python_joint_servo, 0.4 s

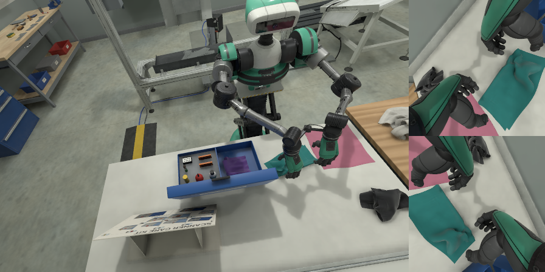R joints 101 16 -106 63 -82 68 -165, 578 -46 951, -35 -23 -91, 78 47 -41, 59, tips 15 10 124, 21 84 126, 4 85 125, -12 84 122, -28 87 109. L joints 71 28 -60 82 58 -94 36, 546 111 950, -41 6 -91, -90 12 42, 60, tips 15 -9 124, 21 -84 126, 4 -85 125, -12 -85 122, -28 -87 109. Torso joints 279. Base. Camera 974 -364 1781, -62 -4 -78, 12 98 -14
right.servo_j([1.766, 0.278, -1.848, 1.103, -1.437, 1.191, -2.879])
right.gripper.move(0.059)
right.move_thumb(0.015, 0.010, 0.124)
right.move_index(0.021, 0.084, 0.126)
right.move_middle(0.004, 0.085, 0.125)
right.move_ring(-0.012, 0.084, 0.122)
right.move_little(-0.028, 0.087, 0.109)
left.servo_j([1.239, 0.489, -1.040, 1.431, 1.014, -1.643, 0.633])
left.gripper.move(0.060)
left.move_thumb(0.015, -0.009, 0.124)
left.move_index(0.021, -0.084, 0.126)
left.move_middle(0.004, -0.085, 0.125)
left.move_ring(-0.012, -0.085, 0.122)
left.move_little(-0.028, -0.087, 0.109)
torso.move(0.279)
base.move(0.000, 0.000, 0.000)

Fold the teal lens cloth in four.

right.servo_j([1.797, 0.417, -1.886, 1.357, -1.567, 1.031, -2.698])
right.gripper.move(0.060)
right.move_thumb(0.015, 0.009, 0.125)
right.move_index(0.021, 0.084, 0.125)
right.move_ring(-0.013, 0.084, 0.122)
right.move_little(-0.028, 0.087, 0.110)
left.servo_j([1.172, 0.606, -1.056, 1.651, 0.959, -1.520, 0.688])
left.move_index(0.021, -0.085, 0.125)
left.move_ring(-0.013, -0.084, 0.122)
